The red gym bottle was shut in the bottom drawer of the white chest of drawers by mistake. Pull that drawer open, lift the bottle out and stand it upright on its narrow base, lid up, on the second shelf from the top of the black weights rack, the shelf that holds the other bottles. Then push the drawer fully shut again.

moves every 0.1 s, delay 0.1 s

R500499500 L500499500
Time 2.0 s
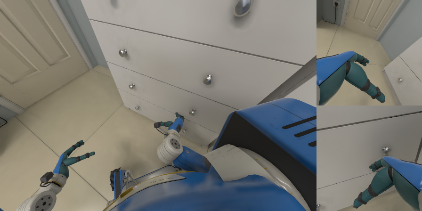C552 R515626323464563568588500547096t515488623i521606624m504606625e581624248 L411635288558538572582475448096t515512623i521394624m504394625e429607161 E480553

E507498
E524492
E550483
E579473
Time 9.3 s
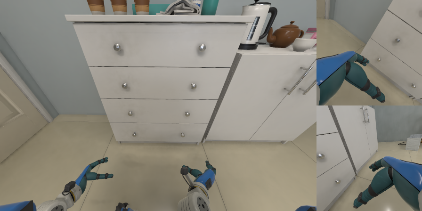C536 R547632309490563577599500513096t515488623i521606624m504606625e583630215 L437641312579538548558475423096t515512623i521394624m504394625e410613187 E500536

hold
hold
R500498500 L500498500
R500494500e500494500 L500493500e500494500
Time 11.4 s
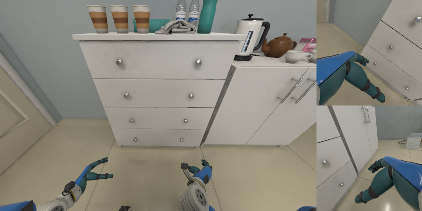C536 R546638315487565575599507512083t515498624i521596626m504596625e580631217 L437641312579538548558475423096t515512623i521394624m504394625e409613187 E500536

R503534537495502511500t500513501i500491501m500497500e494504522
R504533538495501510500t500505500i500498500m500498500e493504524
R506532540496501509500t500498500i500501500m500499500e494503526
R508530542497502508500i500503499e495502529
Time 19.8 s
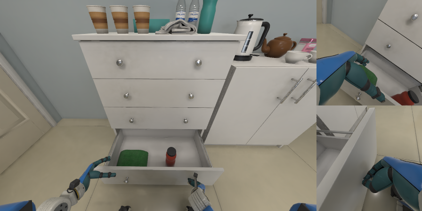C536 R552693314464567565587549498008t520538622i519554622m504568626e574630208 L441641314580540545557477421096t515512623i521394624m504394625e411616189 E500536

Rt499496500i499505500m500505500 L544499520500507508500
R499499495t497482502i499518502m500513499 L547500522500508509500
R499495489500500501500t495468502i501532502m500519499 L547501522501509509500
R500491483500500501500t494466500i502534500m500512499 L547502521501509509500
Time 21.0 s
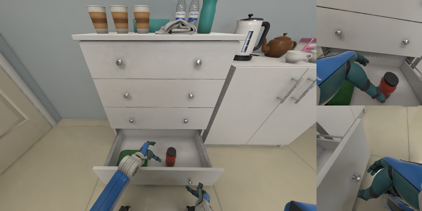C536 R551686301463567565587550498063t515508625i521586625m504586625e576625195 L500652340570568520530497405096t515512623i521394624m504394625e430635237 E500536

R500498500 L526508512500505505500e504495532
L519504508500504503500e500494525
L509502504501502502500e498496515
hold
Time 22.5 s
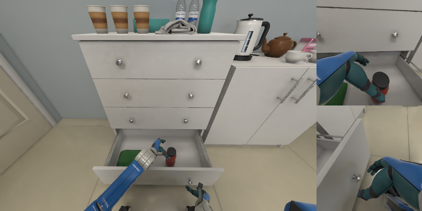C536 R551686301463566565587550498063t515508625i521586625m504586625e576625195 L513656345565574515523500403096t515512623i521394624m504394625e431632253 E500536

L512522503t500496501i500503501m500502500e505499508
L514525503500499500500t500481503i500513503m500509500e499496516
L514527504t500505498i500498499m500501499e502496516
L513527504t500506499
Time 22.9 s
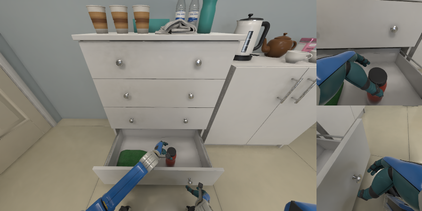C536 R551686301463566565587550498063t515508625i521586625m504586625e576625195 L518666347565574515523500403087t515502626i521401626m504398626e433632257 E500536

L511521502
L509515501i500497499m500499500
L504507501
L501501500
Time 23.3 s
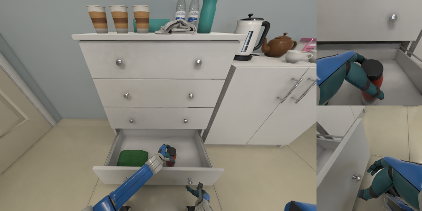C536 R551686301463566565587550498063t515508625i521586625m504586625e576625195 L523676348565574516523500403093t515507624i521400625m504399625e438632259 E500536

hold
hold
Lt500495500i500505500m500506500
hold
Li500505500
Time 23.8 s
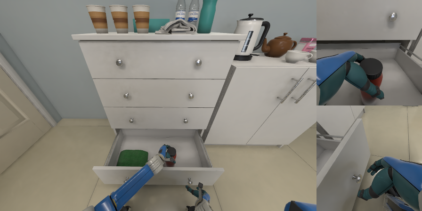C536 R551686301463566565587550498063t515508625i521586625m504586625e576625195 L524676348565574516523500403088t515505625i521402625m504402625e438632259 E500536

Lt500497500i500505500m500506500
Lt500496500i500505500
Lt500496500i500505500m500505500
Lt500496500i500505500m500505500
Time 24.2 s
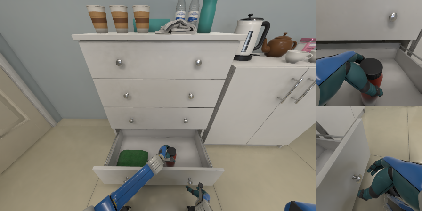C536 R551686301463566565587550498063t515508625i521586625m504586625e576625195 L524676348565574516523500403077t515500625i521408625m504408625e438632259 E500536

Lt500496500i500505500m500505500
Lt500496500i500505500m500505500
Lt500496500i500505500m500505500
Lt500501500i500501500m500500501
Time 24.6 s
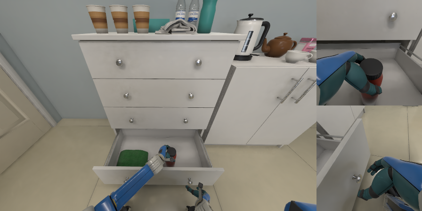C536 R551686301463566565587550498063t515508625i521586625m504586625e576625195 L524676348565574516523500403068t515496625i521414625m504413625e438632259 E500536

Lt500484500i500510500m500505500
Lt502466496i499520498m500510498
Lt503454491i499528495m500515497
L500497500t503456491
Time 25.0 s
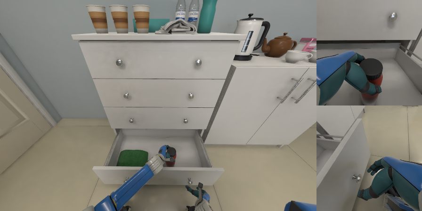C536 R551686301463566565587550498063t515508625i521586625m504586625e576625195 L524676348565574516523500403064t515494625i521416625m504414625e438632259 E500536

L500489500t503455490i499530495m501517497
L500478500m501517497
L500467500e490496508
L499458500i499529494e486493514
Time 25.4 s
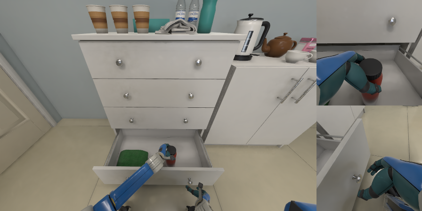C536 R551686301463566565587550498063t515508625i521586625m504586625e576625195 L524670348565574516523500403063t516494625i521416626m504415625e438632259 E500536

L496452499e485493513
L491449499e486494511
L483452499e483494509
L475454498e478492507
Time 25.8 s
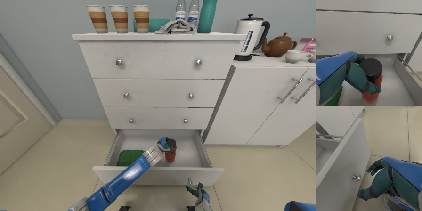C536 R551686301463566565587550498063t515508625i521586625m504586625e576625195 L521650348565574516524500403063t516494625i521417625m504415625e431629264 E500536

L469458497e474491504
L466461496e472490503
L464463496e471489502
L464464496e471488502
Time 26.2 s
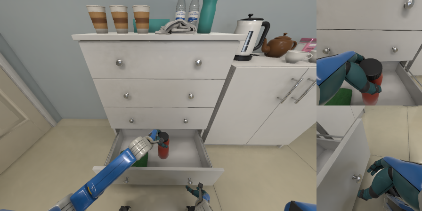C536 R551686301463566565587550498063t515508625i521586625m504586625e576625195 L507633347565574516523500403063t516494625i521417625m504415625e421625266 E500536

L467466497
L472470497
L478477498
L485484499
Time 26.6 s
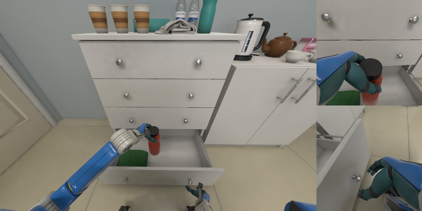C536 R551686301463566565587550498063t515508625i521586625m504586625e576625195 L494619345565574516523500403063t516494625i521417625m504415625e409620267 E500536

L492491499
hold
hold
Lt502455489
hold
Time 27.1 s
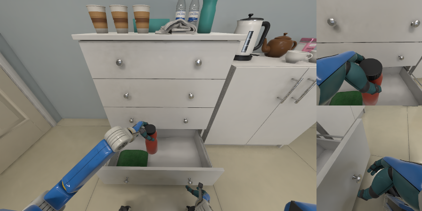C536 R551686301463566565587550498063t515508625i521586625m504586625e576625195 L491617345565574516523500403063t516494625i521417625m504415625e406619267 E500536

hold
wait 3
R500498500 L500498499
R500495500e500496500 L500495499e499495501
R500491500e500492500 L500491499e499491501
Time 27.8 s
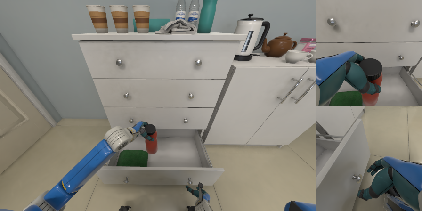C536 R551686301463566565587550498063t515508625i521586625m504586625e576625195 L491616345565574516523500403063t515494625i521417625m504415625e406619267 E500536

R500488499e500488500 L500487500e500488500
R500484499e500484500 L500484500e501485500
R500481500e500481500 L500480499e500481500
R500478500e500480500 L500477499e500479501
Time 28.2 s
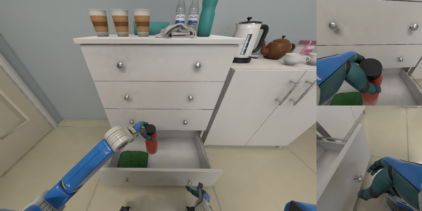C536 R551686301463566565587550498063t515508625i521586625m504586625e576625195 L491616345565574516523500403063t515494625i521417625m504415625e406618267 E500536

R500474500e500479499 L500474499e500478503
R500474499e500479499 L500473500e501479503
R500476499e500479499 L500475500e501479502
R500478500e500479500 L500478499e500479501
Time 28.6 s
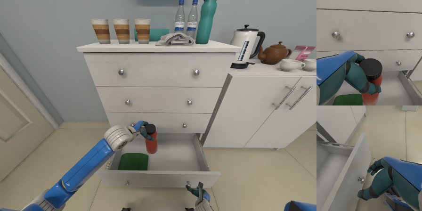C536 R551684301463566565587550498063t515508625i521586625m504586625e576625195 L491615345565574516523500403063t515494625i521417625m504415625e406618268 E500536

R500479500e500479500 L500479499e500479500
R500479500e500479500 L500478499e500480500
R500478500e500480500 L500478499e500480500
R500479500e500480500 L500478499e500480500
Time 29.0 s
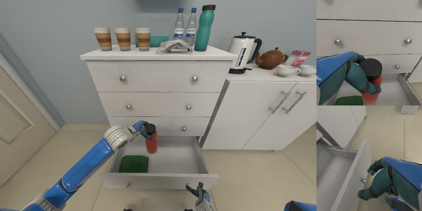C536 R551684301463566565587550498063t515508625i521586625m504586625e576625195 L491615345565574516523500403063t515494625i521417625m504415625e406618268 E500536

R500480499e500480500 L500479500e500480500
R500479499e500480500 L500479500e500480500
R500478500e500479500 L500478499e500480500
R500477500e500479500 L500477499e500479500
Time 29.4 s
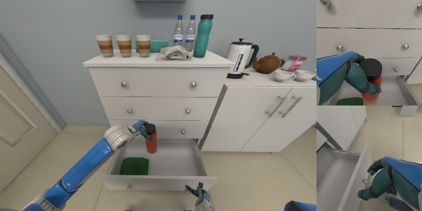C536 R551684301463566565587550498063t515508625i521586625m504586625e576625195 L491615345565574516523500403063t515494625i521417625m504415625e406618268 E500536

R500478500e500479500 L500478499e500479500
R500479499e500479500 L500478499e500479500
R500478499e500479500 L500477499e500479500
R500479499e500479500 L500478500e500479500
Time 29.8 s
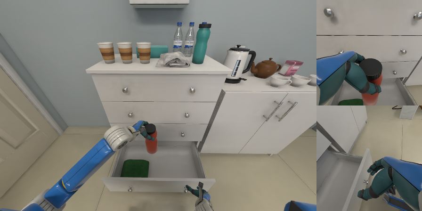C536 R551684301463566565587550498063t515508625i521586625m504586625e576625195 L491615345565574516523500403063t515494625i521417625m504415625e406618268 E500536

R500478500e500479500 L500478500e500479500
R500477500e500479500 L500477499e500479501
R500478500e500480500 L500478499e500479500
R500479499e500479500 L500478499e500480500
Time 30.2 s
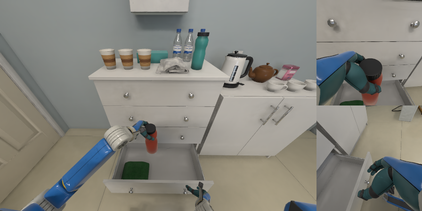C536 R551684301463566565587550498063t515508625i521586625m504586625e576625195 L491615345565574515523500403063t515494625i521417625m504415625e406618268 E500536

R500478500e500479500 L500478499e500479500
R500478500e500479500 L500477499e500479500
R500479499e500479500 L500478499e500479500
R500479499e500479500 L500478499e500480500
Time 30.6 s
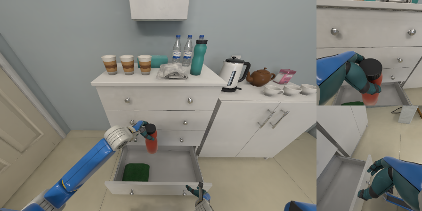C536 R551684301463566565587550498063t515508625i521586625m504586625e576625195 L491615345565574516523500403063t515494625i521417625m504415625e406618268 E500536

R500478499e500480500 L500478499e500480500
R500479500e500480500 L500479499e500480500
R500479500e500480500 L500478500e500480501
R500478500e500480500 L500478500e500479501
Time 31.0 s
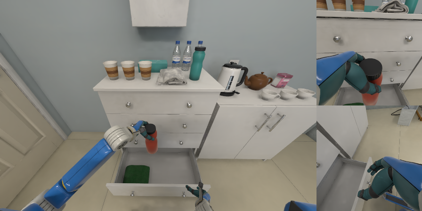C536 R551684301463567565587550498063t515508625i521586625m504586625e576625195 L491615345565574516523500403063t515494625i521417625m504415625e406618267 E500536

R500478499e501479500 L500478499e500480500
R500481499e500480500 L500481499e500481498
R500485499e500480501 L500484499e500481497
R501489500e500486501 L500489499e500486498
